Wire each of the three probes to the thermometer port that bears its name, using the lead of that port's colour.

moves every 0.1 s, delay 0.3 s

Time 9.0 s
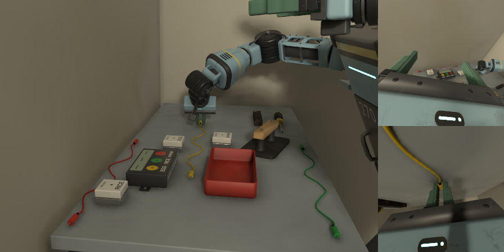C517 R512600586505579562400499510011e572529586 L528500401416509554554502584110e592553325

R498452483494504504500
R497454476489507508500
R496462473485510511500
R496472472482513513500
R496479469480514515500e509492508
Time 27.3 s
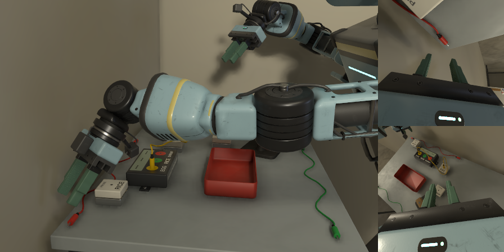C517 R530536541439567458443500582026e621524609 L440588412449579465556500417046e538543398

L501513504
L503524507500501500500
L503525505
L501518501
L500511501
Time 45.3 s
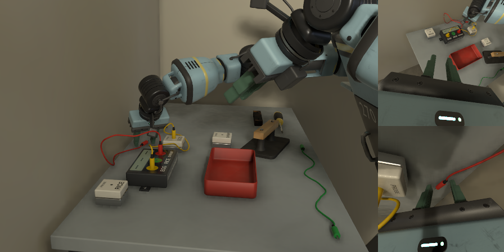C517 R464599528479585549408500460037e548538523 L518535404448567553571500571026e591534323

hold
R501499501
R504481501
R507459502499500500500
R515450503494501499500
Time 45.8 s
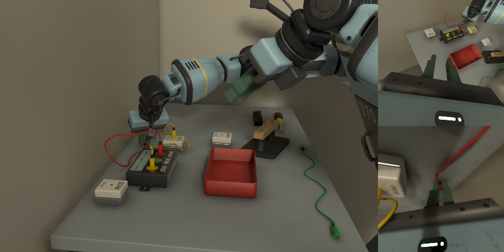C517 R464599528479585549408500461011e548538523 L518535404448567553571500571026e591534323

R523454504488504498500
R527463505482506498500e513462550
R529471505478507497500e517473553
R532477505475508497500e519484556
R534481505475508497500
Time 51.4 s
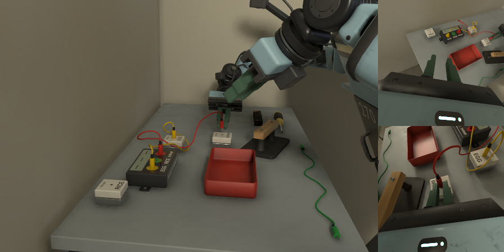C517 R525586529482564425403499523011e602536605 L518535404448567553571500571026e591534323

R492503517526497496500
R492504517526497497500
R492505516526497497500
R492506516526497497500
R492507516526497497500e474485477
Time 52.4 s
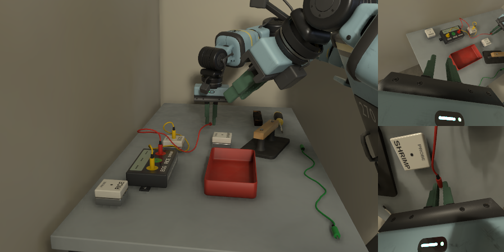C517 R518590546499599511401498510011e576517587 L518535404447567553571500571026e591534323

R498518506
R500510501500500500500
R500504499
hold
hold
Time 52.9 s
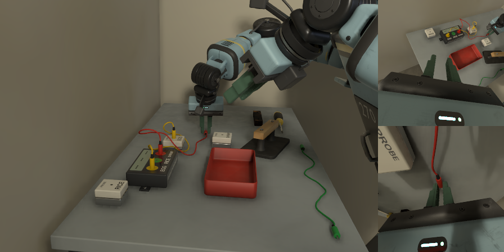C517 R515599553502594535400500507011e568519580 L518535404448567553571500571026e591534323

hold
hold
R500500500500500500510
hold
hold
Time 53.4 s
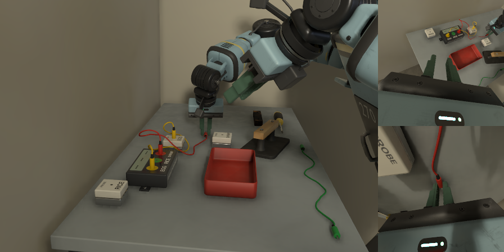C517 R515600552502594535400500507011e568519579 L518535404448567553571500571026e591534323

hold
R500500499502500500500
R500498497505500500500
R499498495508500500500
R499499493510500500500
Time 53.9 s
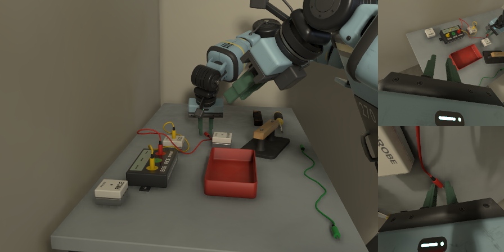C517 R515600552502594535400500507021e568519579 L518535404448567553571500571026e591534323

R500500493510500499500
R500501494509500499500
R499502496506500500500
hold
R500500500501500500500
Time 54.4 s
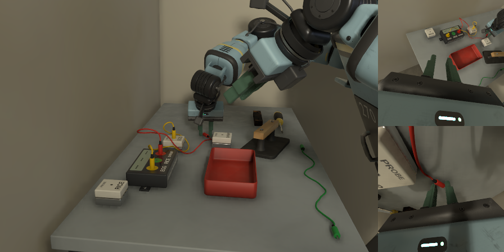C517 R514599549504587549400500507021e562519572 L518535404448567553571500571026e591534323

hold
hold
R500500500
hold
hold
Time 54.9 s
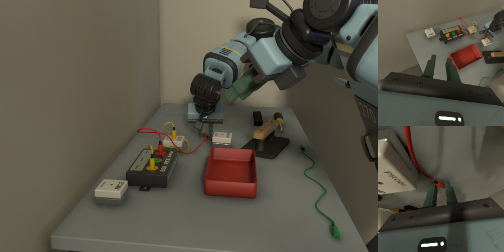C517 R514600549504585553400500507021e560519569 L518535404448567553571500571026e591534323

R501500498
R502500496
R502500496
hold
hold
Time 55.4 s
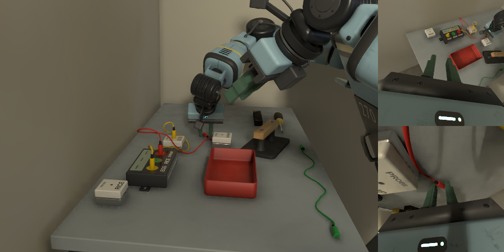C517 R515600548504585553400500507021e560519569 L518535404448567553571500571026e591534323

hold
R500501500500500500479
hold
hold
hold
R501489500
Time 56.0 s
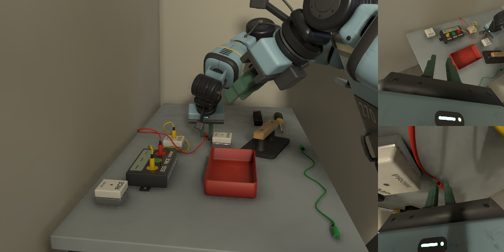C517 R515600547504585553400500507011e560519568 L518535404448567553571500571026e591534323

R503469499e506479504
R507457496496500500500
R513460494490501501500
R514471494484502502500
R510482496479502502500
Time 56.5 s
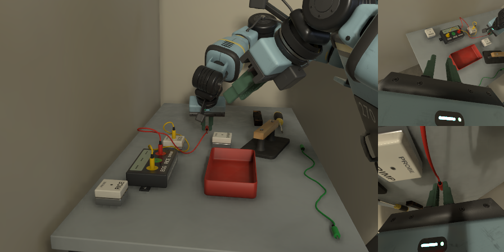C517 R516591547503585552400500507011e561515569 L518535404448567553571500571026e591534323

R508490496476502502500
R508494496475503503500
R508495495475503503500
R508495495476502503500e531512529
R508496495476502503500e532513527
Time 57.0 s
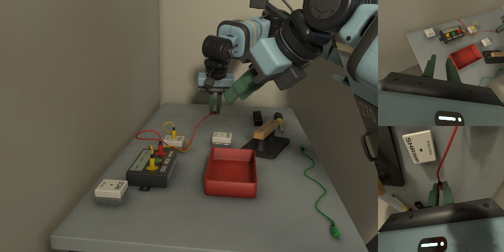C517 R522579544500598519401498511011e575510584 L518535404448567553571500571026e591534323

R508498495475502503500e531517524
R508499495475502503500
R508500495475502503500
R507500495475502503500
R507502495475502503500
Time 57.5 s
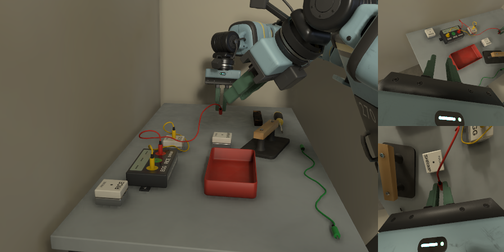C517 R526577541492596473401496516011e592518599 L518535404448567553571500571026e591534323

R506501496475503503500
R506502496475502503500
R505505496477502503500
R505508496481502502500
R504508497487501502500
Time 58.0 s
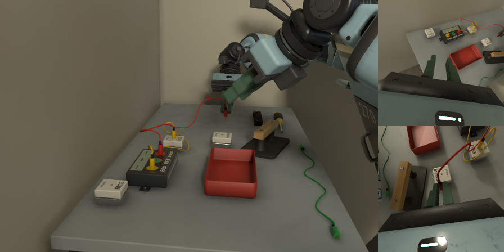C517 R530577538484572433402498522011e607529607 L518535404448567553571500571026e591534323

R501504499494501501500
R500501500
R500500500500500500500
hold
hold
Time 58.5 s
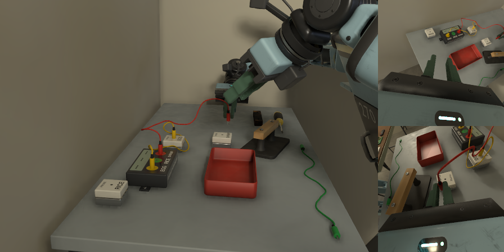C517 R531580537479553418403500525011e614535609 L518535404448567553571500571026e591534323

R494503486498500500500
R487506473496500500500e476501493
R486509472e475500492
R489510478499500501500
R495509488
R499507497
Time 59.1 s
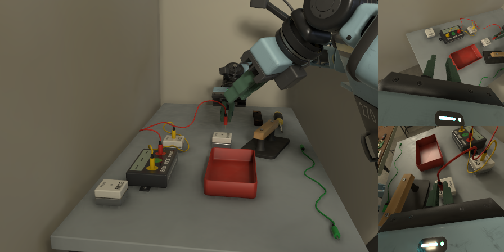C517 R528582530479550416403501525011e609535607 L518535404447567553571500571026e591534323

R500506501
R500508501
R500509500
hold
hold
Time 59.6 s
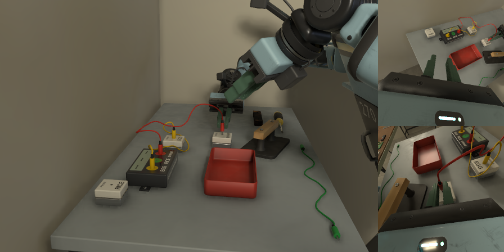C517 R526585526478549415403500525011e603537605 L518535404447567553571500571026e591534323

R500503500
R500499500
R501498501
R501498502
hold
R500501500
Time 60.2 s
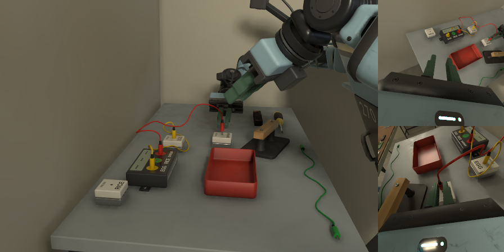C517 R525585526479549416403500525011e603537605 L518535404448567553571500571026e591534323

R500505500
R500507500
R500505500
R500503500
hold
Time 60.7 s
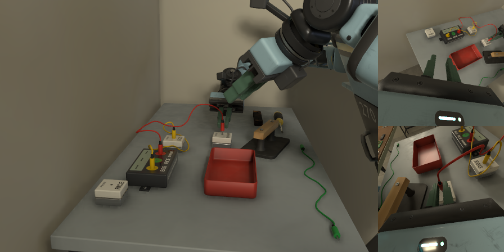C517 R526585526479550416403500525011e604537606 L518535404448567553571500571026e591534323

hold
R500509500
R500515500
R500517500
R500519501
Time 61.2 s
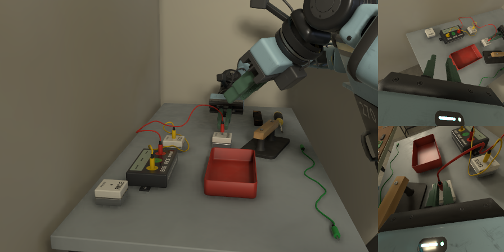C517 R526586526479549416403500525011e604537606 L518535404448567553571500571026e591534323

R500516501
hold
hold
hold
R500506501
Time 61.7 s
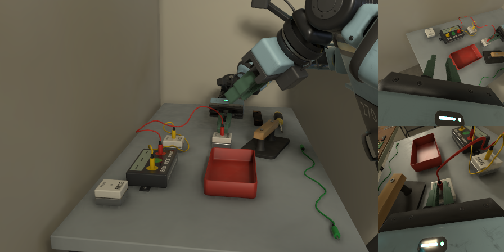C517 R526589526478547415403499524011e603539605 L518535404447567553571500571026e591534323

R500500501
R500498501
hold
hold
hold
R500498500500500500515
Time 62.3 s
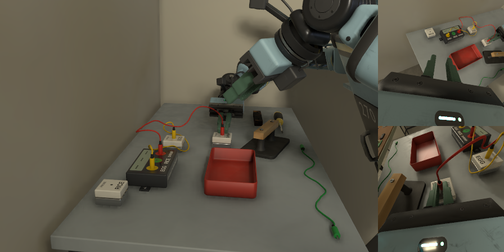C517 R526589526479549416403500524011e603539605 L518535404448567553571500571026e591534323

hold
hold
hold
hold
R500501500
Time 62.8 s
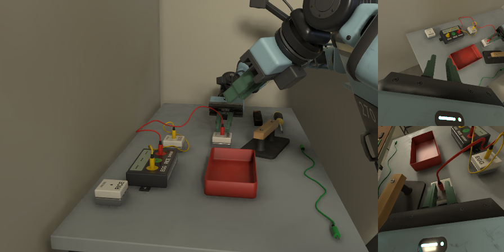C517 R526588526479550416403500525026e603538605 L518535404448567553571500571026e591534323

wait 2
R504487516
R510474531501500500500
R517466531506500499500
R522466521512499497500
R522473511519499496500
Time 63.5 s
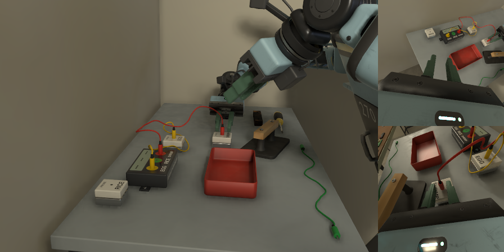C517 R526586529479550416403500524026e605537606 L518535404448567553571500571026e591534323

R520482504523499496500
R519487499525499496500e495485499
R521489497525499495500e489484498
R524490496525499495500e485484494
R526492494525499495500e482482493
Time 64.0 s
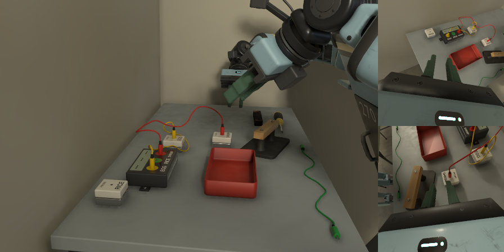C517 R538571538483571431403499524026e617531609 L518535404448567553571500571026e591534323

R527493492525499496500
R529495490525499496500
R531497488525499495500
R531500488525499495500
R531503487524499495500e460469470
